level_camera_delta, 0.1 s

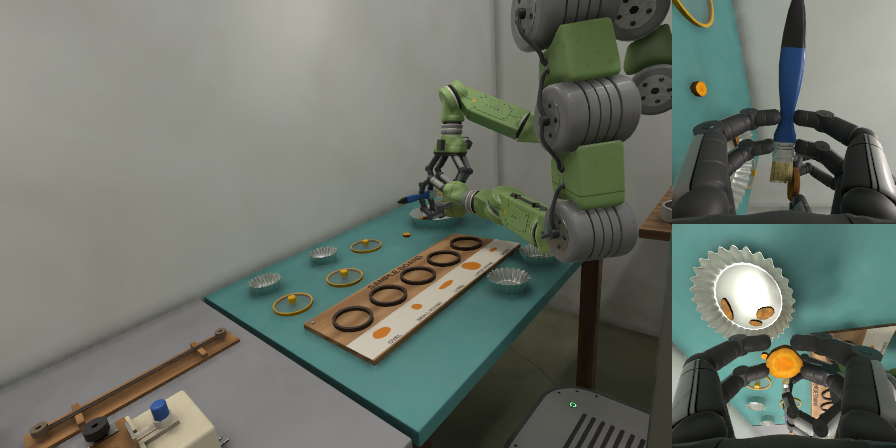R 292 286 1117, -17 98 -12, 58 0 -81, 18, tips 18 -20 128, 18 14 127, -18 26 131, -18 -24 130. L 209 290 1066, -59 1 81, 3 -100 3, 10, tips 18 15 130, 18 -11 130, -18 -18 130, -18 19 130. Base. Camera 413, -5 30 95, 99 15 0

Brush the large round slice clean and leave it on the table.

R500501501500500500499t500500500i500501500m500490496r500511496 L512504510500500500490t500495497i500511493m500508496r500490495 B500500500
